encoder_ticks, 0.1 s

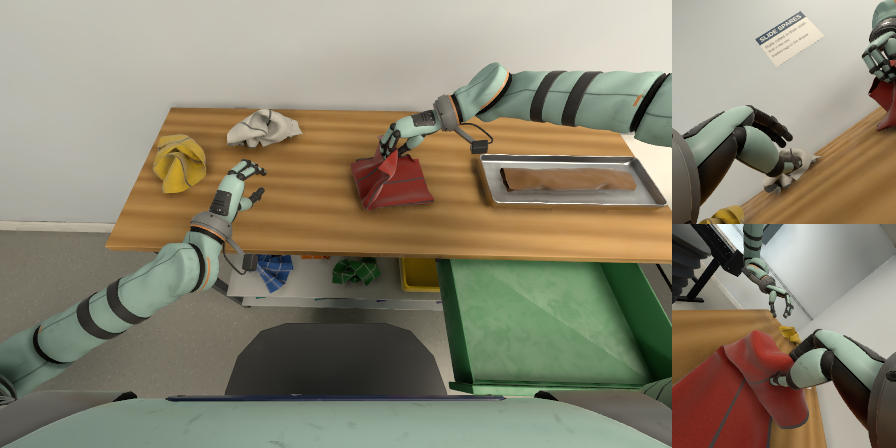R joints 86 59 -95 83 -28 57 67, 508 -110 938, -3 38 -92, -9 92 38, 0, tips 11 31 106, 15 41 105, 6 41 106. L joints 9 51 -38 135 124 47 -103, 438 148 943, 73 -34 -60, -61 7 -79, 23, tips 12 -21 104, 18 -57 106, 4 -57 106. Torso joints 248. Base. Head 0 55. Camera 125 0 1355, 47 0 -88, 0 -100 0
3024,2716,965,2991,1726,2692,2812,0,11,31,106,15,41,105,6,41,106,2149,2632,1611,3580,3464,2586,876,23,12,-21,104,18,-57,106,4,-57,106,248,0,0,2048,2047,2673

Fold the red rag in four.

2975,2720,989,2950,1736,2747,2741,0,15,54,97,17,29,100,4,33,102,2149,2632,1611,3580,3464,2587,876,23,13,-21,104,18,-57,106,4,-58,106,248,0,0,2048,2047,2673
